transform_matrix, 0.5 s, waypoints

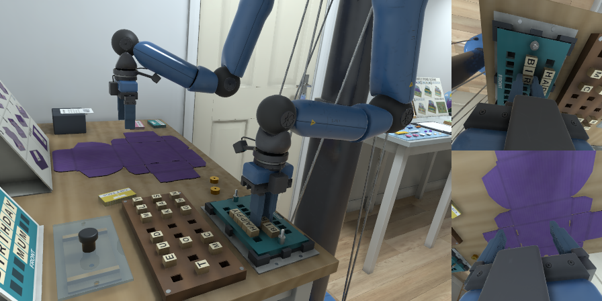R 475 -283 111, 0 0 -100, 0 -100 0, 94. L 294 208 22, 0 0 -100, 100 2 0, 19. Base. Camera 663 676 369, -47 -82 -33, -88 46 9
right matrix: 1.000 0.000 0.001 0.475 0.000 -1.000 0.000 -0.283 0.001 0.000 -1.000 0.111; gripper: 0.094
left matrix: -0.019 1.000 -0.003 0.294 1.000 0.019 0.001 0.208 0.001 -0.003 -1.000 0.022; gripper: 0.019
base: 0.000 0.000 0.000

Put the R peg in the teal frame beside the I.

left matrix: -0.019 1.000 0.000 0.294 1.000 0.019 0.001 0.208 0.001 0.000 -1.000 0.017; gripper: 0.034
